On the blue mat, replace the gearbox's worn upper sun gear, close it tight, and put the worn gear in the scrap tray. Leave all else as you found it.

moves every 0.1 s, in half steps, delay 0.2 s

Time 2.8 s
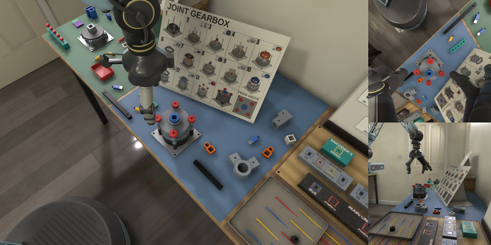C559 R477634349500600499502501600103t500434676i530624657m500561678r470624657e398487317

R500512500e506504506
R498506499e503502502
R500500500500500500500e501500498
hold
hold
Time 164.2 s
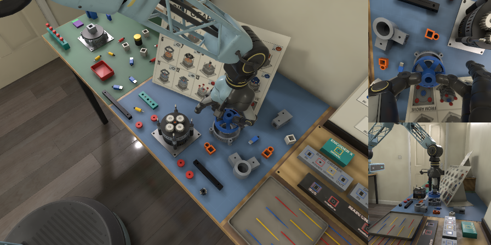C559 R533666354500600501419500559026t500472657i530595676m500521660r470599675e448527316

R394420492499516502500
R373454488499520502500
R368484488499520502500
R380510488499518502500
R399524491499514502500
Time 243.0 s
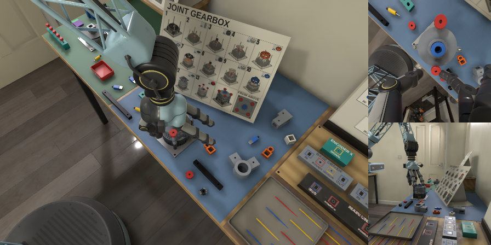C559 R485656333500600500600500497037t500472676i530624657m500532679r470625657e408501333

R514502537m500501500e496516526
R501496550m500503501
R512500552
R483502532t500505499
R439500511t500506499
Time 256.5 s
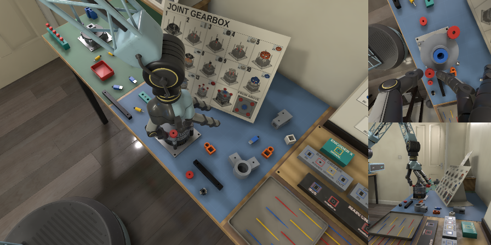C559 R489657336500600500589500546030t500472676i530624657m500526678r470624657e413502329

R500500500500498500500
hold
Rt500502500m500499500
Rt500505500m500495500
Rt500508500m500492500
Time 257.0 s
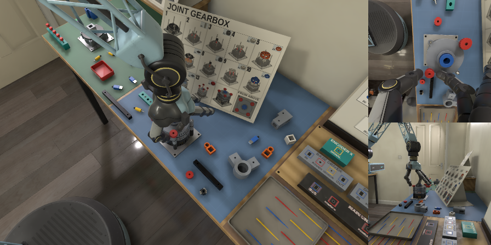C559 R490657336500600500574500567030t500472676i530624657m500526678r470624657e415501326

Rt500504500m500494500
Rt500505499i500498501m500493498r500499501
Rt500511496i500494505m500483493r500496503
Rt500519492i500493506m500473487r500492507
Ri500492506m500472487r500492506
Rt500519492i500492506m500472487r500492506
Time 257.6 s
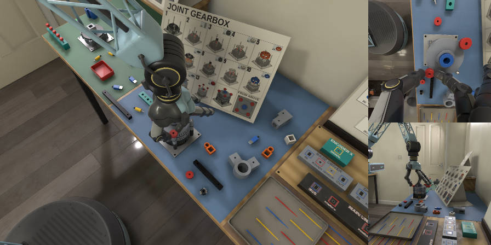C559 R490657336500600500575500567018t500478676i530622659m500519678r470623659e415501326

Ri500492506r500492506
Ri500492505r500492505
Ri500492505r500492505
Ri500492505r500492505
R500498500500502500500i500492505r500492504
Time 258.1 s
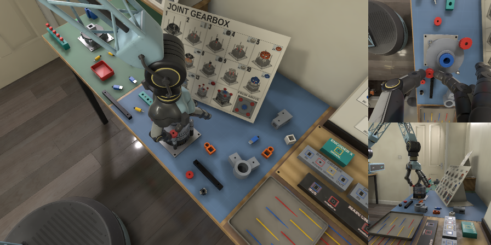C559 R490657336500600500575500566016t500479675i530610668m500519677r470611668e415501326

R500498500500522500500i500492504
R500498500500544500500
R500498500500558500500r500495502
R500498500500560500500i500497501r500495502
R500498500500560500500
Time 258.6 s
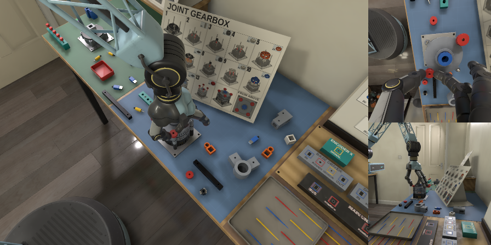C559 R490657336499600500584501554016t500480675i530598675m500519677r470599674e414501328

R500500500501560498500
R500500500499562497500e481514533
R499500497498562499500
R500500500500560500500
R499500497500560500500
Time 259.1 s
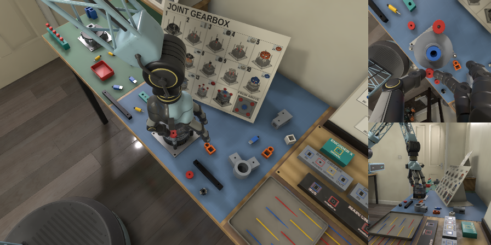C559 R490657336500600500600500509015t500480675i530595676m500519677r470595676e411504335

R499500497500560500500
R500500500498558499500
R500500500498546499500
R500500500500530500500
R500502500500522500500e493510515
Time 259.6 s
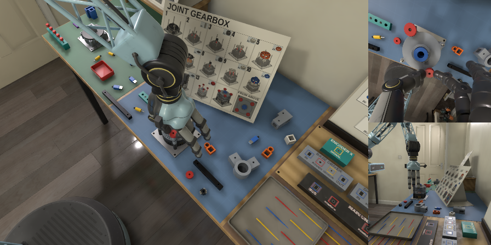C559 R490657336500600500588500452015t500480675i530595676m500519677r470595676e407507342

R500500500500496500500
hold
hold
hold
hold
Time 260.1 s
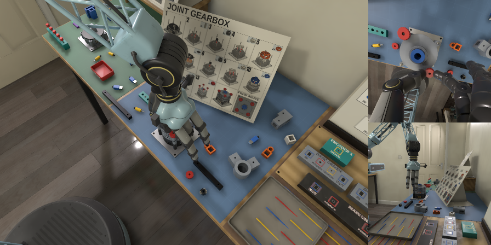C559 R490657336500600500583500444015t500480675i530595676m500518677r470595676e406508343

Rt500512496m500481493
Rt500503499m500495499
Rt500499500m500501500
hold
Rt500499499m500500499
Rt500499500m500500499
Rt500497500m500503500
Rt500496500m500504500
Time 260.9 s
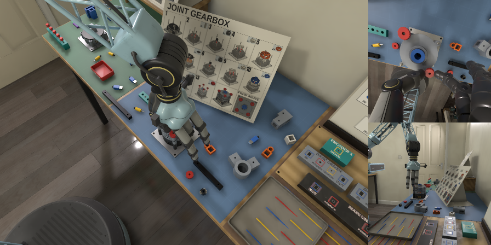C559 R490657336500600500582500443020t500477675i530595676m500521677r470595676e406508343

Rm500503500
Ri500511494r500511494
Rt500498500i500517491r500520489
Ri500517490m500501501
Rt500499501i500515490r500514491
Ri500513490r500512491
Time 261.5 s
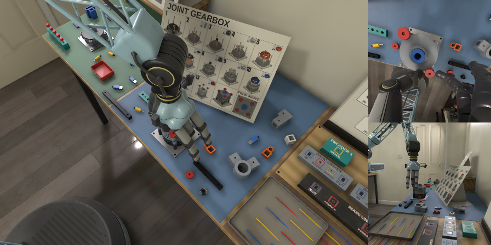C559 R490657336500600500582500443027t500474675i530604671m500524677r470604671e406508344

R500494500
R500474500500498500500i500507495r500506495
R500456507500488500500
R500450526500462500500r500502498
R502460546500434500500
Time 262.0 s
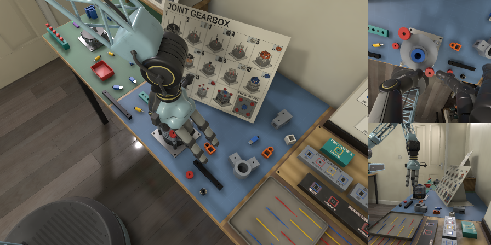C559 R490655336500600500583500444030t500472676i530623658m500525678r470623659e405507343

R502476560499416502500
R503488563499412502500
R502498560500414500500
R502502558500420500500
R501506550500428500500
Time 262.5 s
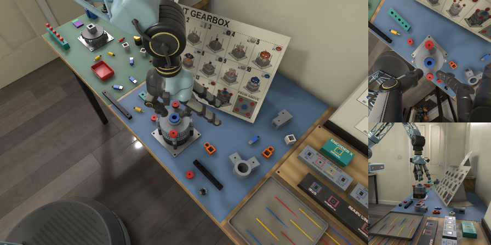C559 R490646348500600499600500498030t500472676i530625657m500525678r470625657e403502338

R501510543502438501500e514506500
R502516534502450501500
R502518527502460501500
R500524519500474500500
R501522510501486498500
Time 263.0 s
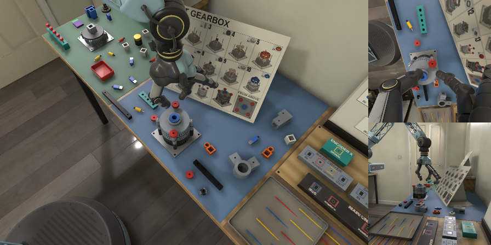C559 R491648360500600499583500556030t500472676i530625657m500525678r470625657e407503337

R500514504
hold
hold
hold
hold
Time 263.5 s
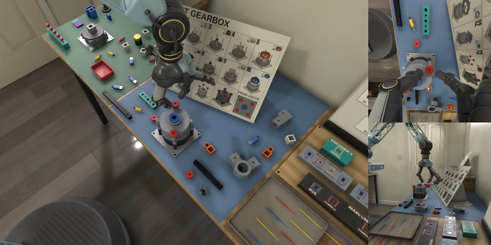C559 R491652363500600500574500567030t500472676i530625657m500525678r470625657e409505338

R500510500
R500522500
R499526502
R497520501
hold
R501502498
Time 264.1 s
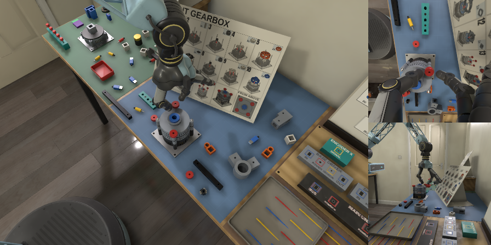C559 R491656363500600500575500567030t500472676i530625657m500525678r470625657e411507338

hold
R500500500
Rt500502500m500498500
Rt500506500m500494500
Rm500491500
Rt500506500m500495500
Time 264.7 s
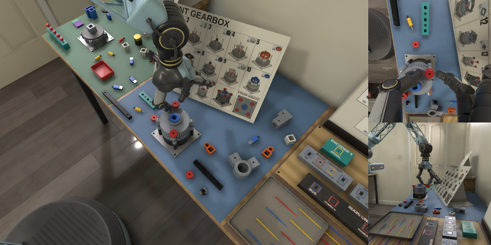C559 R490657363500600500575500567029t500473676i530625657m500525678r470625657e411507339

Rt500501499m500498499
Rt500508497i500498501m500488495r500497503
Rt500515494i500495505m500476490r500493506
Rt500520492i500493506m500469486r500493506
Ri500492506r500492506
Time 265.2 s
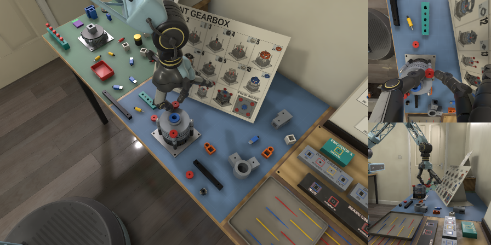C559 R490657363500600500575500567019t500478676i530623658m500520678r470624658e411507339

Rt500520492i500492506m500470486r500492506
Ri500492506r500492506
Rt500519492i500492505r500492505
Ri500492505r500492505
R501498498500502500500i500492505r500492505
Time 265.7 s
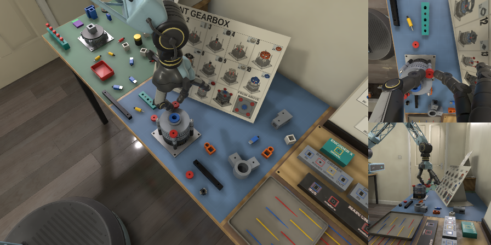C559 R490657363500600500575500566017t500479675i530612667m500519678r470611668e411507339

R501498498500522500500i500492505r500492505
R501500498500544500500
R500500500500556500500
R500498500500560500500
R500498500500560500500
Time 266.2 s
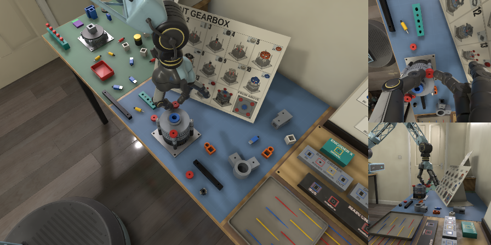C559 R491657363500600500587500550016t500479675i530600674m500518678r470600674e410508340

R500500500500560500500
R501500498500562500500e479514529
R501500498501560498500
R498500499499544497500
R500500500500530500500
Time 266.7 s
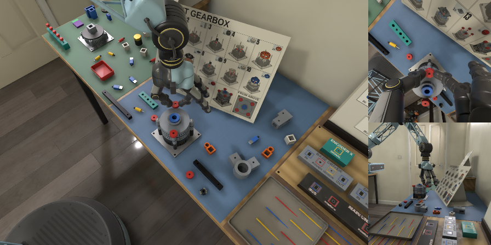C559 R491657363500600500600500498016t500479675i530599675m500518678r470600675e406511347

R500500500500494500500
hold
hold
hold
hold
